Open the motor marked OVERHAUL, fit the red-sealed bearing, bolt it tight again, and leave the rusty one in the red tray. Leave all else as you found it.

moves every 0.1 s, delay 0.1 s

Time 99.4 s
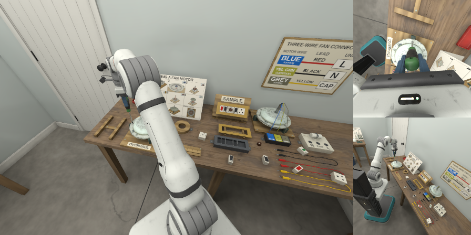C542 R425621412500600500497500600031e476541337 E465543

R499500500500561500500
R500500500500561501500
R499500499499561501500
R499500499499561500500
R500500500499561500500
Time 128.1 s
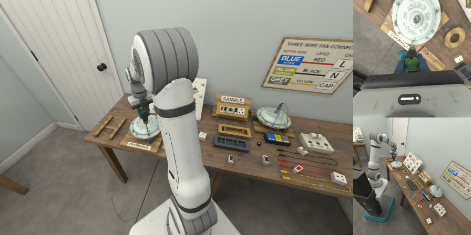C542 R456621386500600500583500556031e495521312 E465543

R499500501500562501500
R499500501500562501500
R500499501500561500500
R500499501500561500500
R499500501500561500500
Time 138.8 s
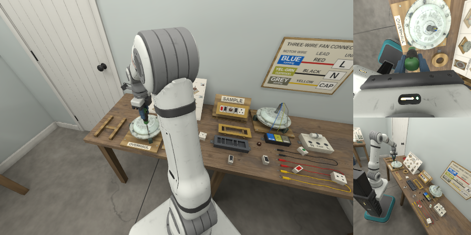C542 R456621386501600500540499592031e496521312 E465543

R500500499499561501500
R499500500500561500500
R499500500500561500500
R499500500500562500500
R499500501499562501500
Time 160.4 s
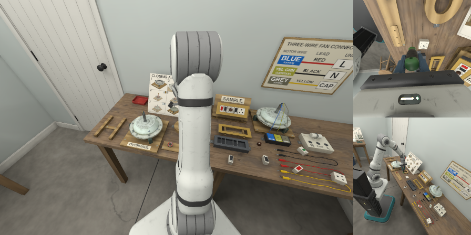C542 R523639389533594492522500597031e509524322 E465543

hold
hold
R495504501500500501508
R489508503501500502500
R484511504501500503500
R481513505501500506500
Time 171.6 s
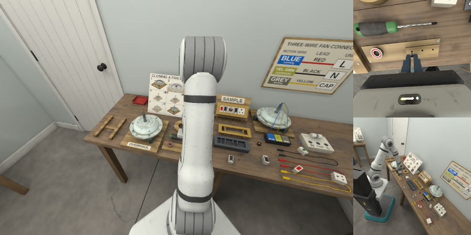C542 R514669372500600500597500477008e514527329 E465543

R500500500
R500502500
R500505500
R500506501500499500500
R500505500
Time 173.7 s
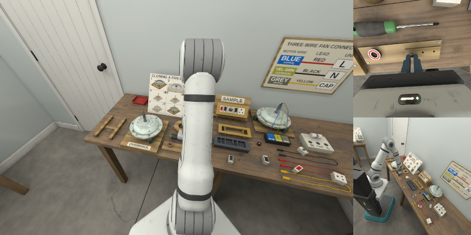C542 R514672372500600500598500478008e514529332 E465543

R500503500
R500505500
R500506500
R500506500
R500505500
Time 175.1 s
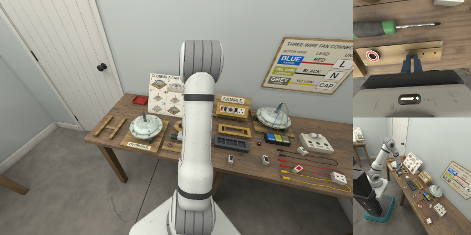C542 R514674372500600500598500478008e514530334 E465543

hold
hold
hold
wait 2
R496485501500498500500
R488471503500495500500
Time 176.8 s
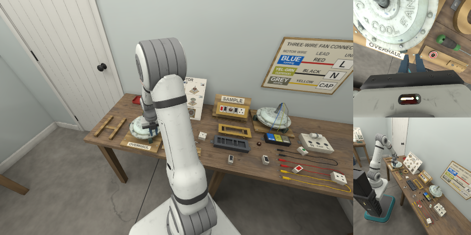C542 R462655384501600500595499530018e492528326 E465543

R485502504500496501500
R495501502
hold
hold
R501507500
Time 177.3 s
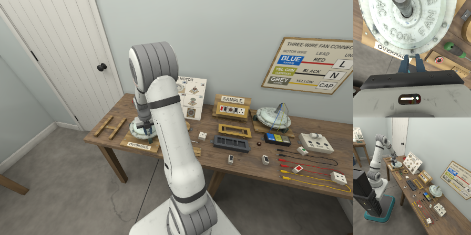C542 R456656386500600500594500535018e487530328 E465543

R501513501
R500515501
R500511501
R500506499
R500502500
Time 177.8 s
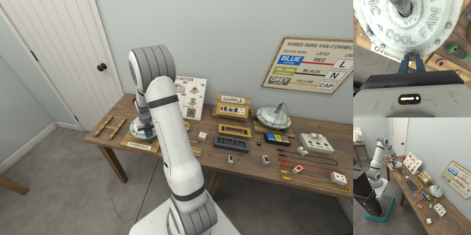C542 R457662386500600500594500535018e486533331 E465543

hold
R500500500500500500482
hold
hold
hold
R500499500
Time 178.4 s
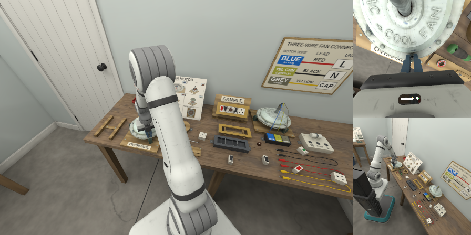C542 R456662386500600500594500535008e486533332 E465543

R501497500
R501496500
hold
hold
R501496500500493500500
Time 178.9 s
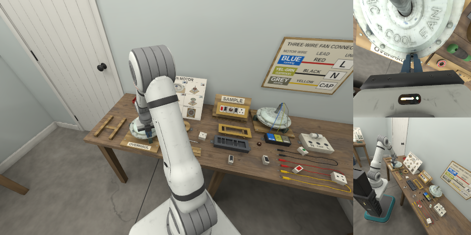C542 R457662386500600500594500535008e486533332 E465543

R500499501500485500500
R500500501500481500500
R501500500500481500500
R501500500500481500500
R501500500500482500500
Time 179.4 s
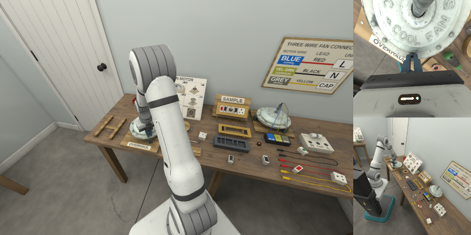C542 R457661386500600500582500557008e486533331 E465543

R500500500500489500500
hold
hold
hold
R507488498500503500500
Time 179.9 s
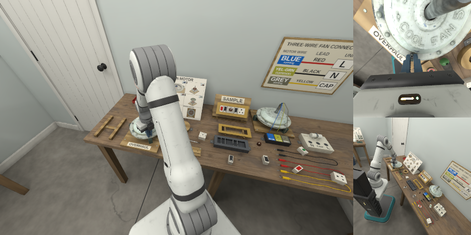C542 R457661386500600500572500570008e486533331 E465543

R516478495500508500500
R533481490500514500500
R549493486499519500500
R557500484499522500500
R559502483500523499500
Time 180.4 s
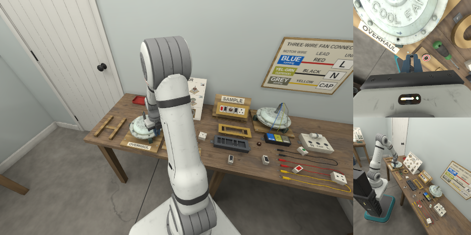C542 R473655382499600499586501551008e494527325 E465543

R558505483500524499500
R558508484500525499500
R558510485500526499500
R557511485500525499500
R554516485500524500500
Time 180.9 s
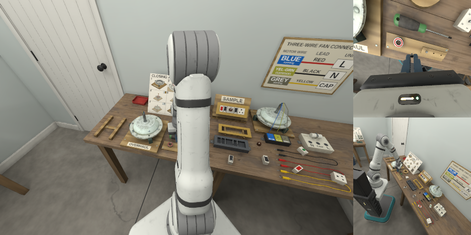C542 R504658375499600500600501508008e508523321 E465543

R547521487500523500500
R533523491500517499500
R518521495500510499500
R507513498500505499500
hold
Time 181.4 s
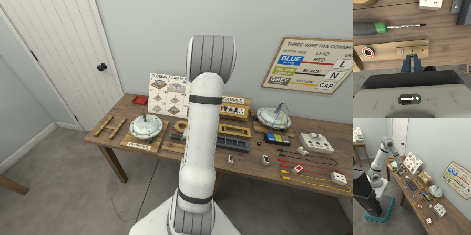C542 R522669370499600500598501478008e518526327 E465543

hold
hold
R500501500
R500502500
R500504500
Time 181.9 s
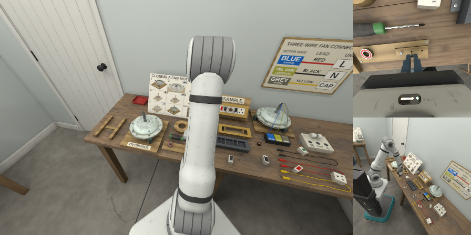C542 R522669370500600500597500477008e518527328 E465543

R500506501
R499506501499499500500
R499506500
R500505500
R500505500
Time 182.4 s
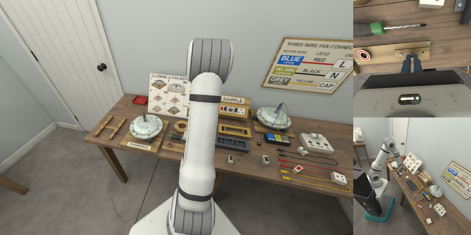C542 R522672370500600499598500478008e518529331 E465543

R500506500
R500506499
R500505499
R500500500
hold
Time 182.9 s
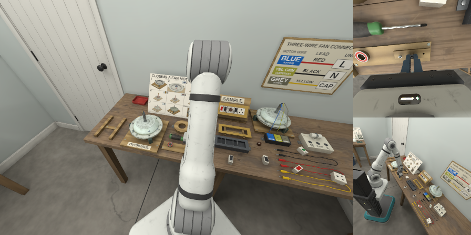C542 R522674370500600500598500478008e519530334 E465543

hold
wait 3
R500500500500500500510
hold
hold
hold
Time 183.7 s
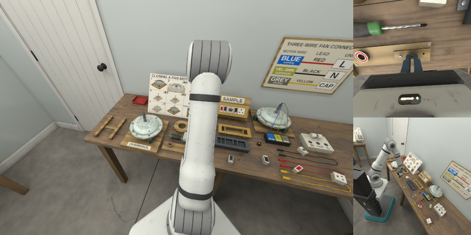C542 R522674370500600499598500478008e519530333 E465543

hold
hold
R495486500500507500500
R487473501500513500500
R468472502501515500500
R451480504500514500500
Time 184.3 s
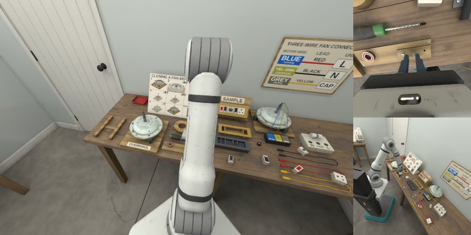C542 R520671370500600499596500472018e516527328 E465543

R440486506500513500500
R438487506500513501500
R438488505500512501500
R438488505500512501500
R437488506500512501500
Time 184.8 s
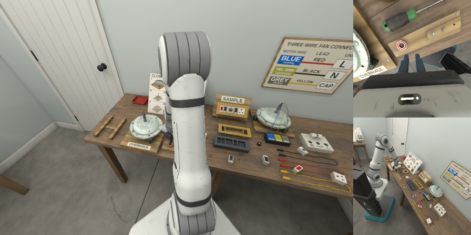C542 R490660372501600500585499447018e502524322 E465543

R438487506499513501500
R438488507499513501500
R438490508500513501500
R438492512500515501500
R439494517500518501500
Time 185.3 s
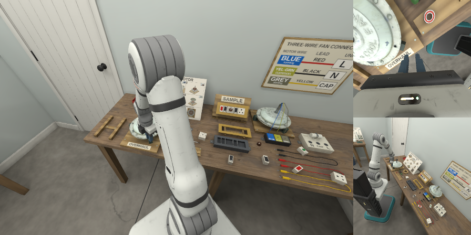C542 R460654374501600500572499430018e489526321 E465543

R440498522500520501500
R442500527500522501500
R452503537500527501500
R465505547500532501500
R483507555500534501500
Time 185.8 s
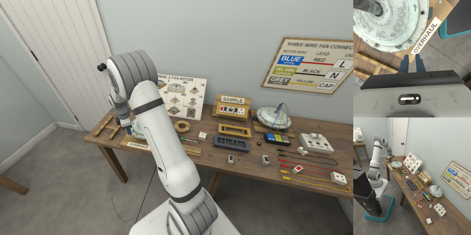C542 R427652387501600500537500407018e473537330 E465543

R498508557500533501500
R505507546501527501500
R505504532501519501500
R503501516501510500500
R502501506
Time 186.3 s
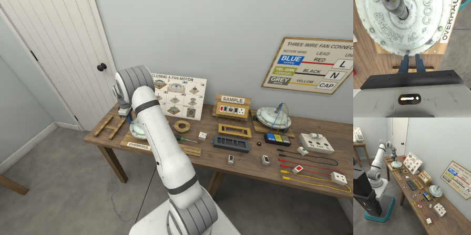C542 R423656410500600500486500401018e469551344 E465543

hold
hold
R499507500
R498513500
R498515500
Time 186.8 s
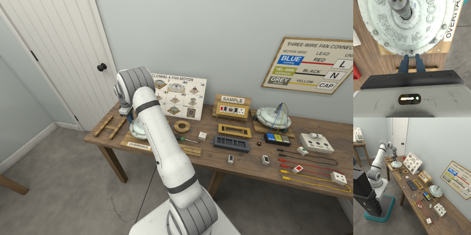C542 R423656412500600500483500401018e469552345 E465543

R499511500
R500506500
hold
hold
R500500500500500500482
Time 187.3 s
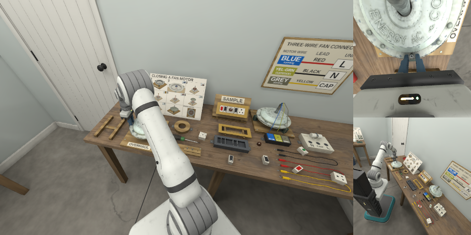C542 R423662412500600500483500401018e468554347 E465543

hold
hold
hold
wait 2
R500499499
R500497499
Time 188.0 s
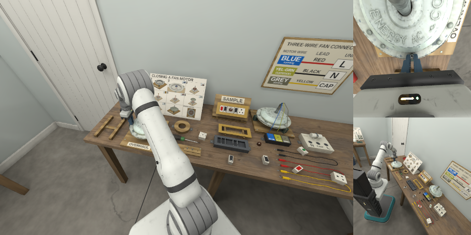C542 R423662412500600500483500401008e468555347 E465543

R500496499
hold
hold
hold
R500488493500492500500
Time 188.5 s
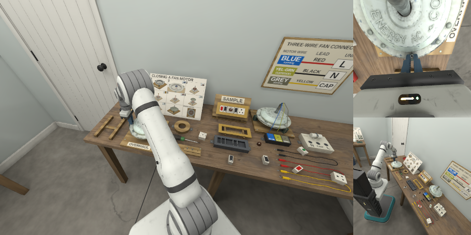C542 R423661412500600500483500401008e468554346 E465543

R498478483500482500500
R496480465500473500500
R497492449500468500500
R507497443500467500500
R521497445500467500500
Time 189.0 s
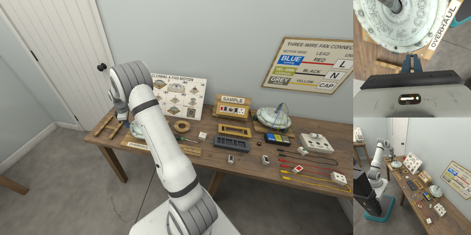C542 R422655396500600501525501403008e470544337 E465543

R537498456499471500500
R549500468499476500500
R556500476499480499500
R559501480500482499500
R560502484500484499500
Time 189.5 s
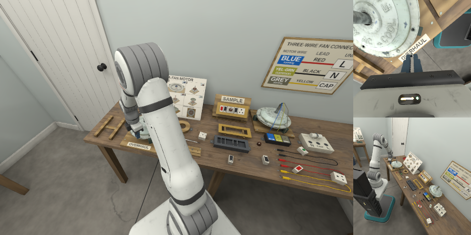C542 R445654377499600500566500425008e481530324 E465543

R561504489500486499500
R561505493500488499500
R561505495500489499500
R561505496500490499500
R562506496500490499500
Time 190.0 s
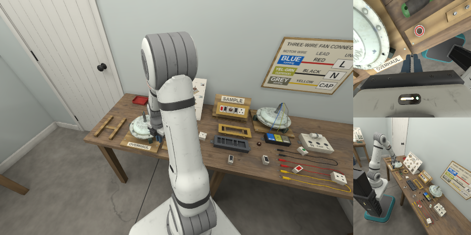C542 R474656373499600500581501442008e496524320 E465543

R562506496500489499500
R562506496500489499500
R561506496500490499500
R561507496500490499500
R557512495500489499500
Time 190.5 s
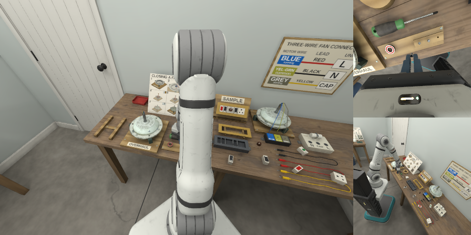C542 R509660371499600500592501461008e510523320 E465543

R551518494500488499500
R537521494500490499500
R523519495500492499500
R510511497
R503504499500499499500
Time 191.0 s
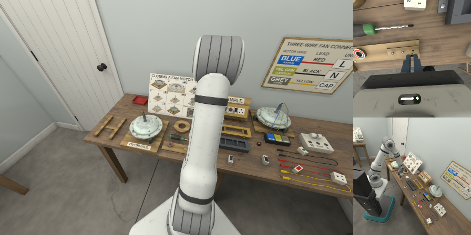C542 R529669368499600499598501478008e522526327 E465543

hold
hold
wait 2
R500501501
R500503501
R500505501
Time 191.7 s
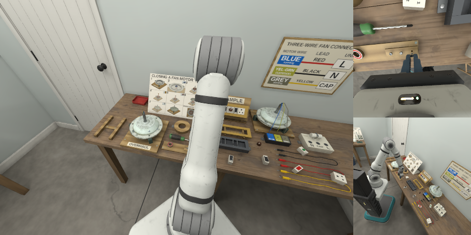C542 R530669368500600500598500478008e522527328 E465543

R500506500
R500506500
R500506500
R500506500
R500506500
